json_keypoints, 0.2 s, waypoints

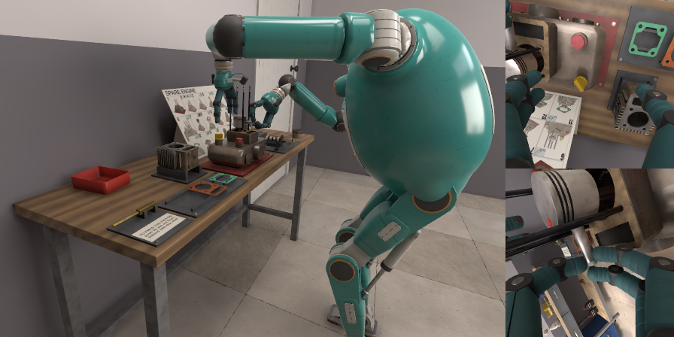R 479 -4 841, 27 74 -61, -34 -52 -78, 2, tips 0 -11 130, 12 11 131, -12 4 129. L 536 111 888, 0 -10 -99, -10 99 -10, 110, tips 0 64 145, 12 -63 146, -12 -62 147. Base. Camera 7 1038 1063, 39 -86 -33, -91 -42 4
{"right": {"points": [446.0, -93.2, 915.3, 482.3, 1.3, 849.9, 474.9, -10.0, 833.0], "thumb": [0.0, -11.1, 129.8], "index": [11.5, 11.0, 131.3], "middle": [-11.5, 4.4, 129.1]}, "left": {"points": [535.8, 124.0, 1007.2, 529.7, 175.6, 881.1, 542.2, 47.1, 894.6], "thumb": [0.0, 64.2, 145.4], "index": [11.5, -62.9, 146.4], "middle": [-11.5, -62.4, 146.7]}, "base": [0.0, 0.0, 0.000]}

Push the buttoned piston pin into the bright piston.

{"right": {"points": [451.7, -92.7, 915.2, 487.8, 1.5, 849.4, 481.0, -9.1, 833.6], "thumb": [0.0, -7.6, 127.6], "index": [11.5, 3.8, 127.6], "middle": [-11.5, 3.9, 128.8]}, "left": {"points": [535.9, 123.7, 1007.2, 529.8, 176.0, 881.2, 542.2, 46.7, 894.6], "thumb": [0.0, 63.8, 145.7], "index": [11.5, -62.7, 146.5], "middle": [-11.5, -62.8, 146.6]}, "base": [0.1, 0.0, 0.000]}
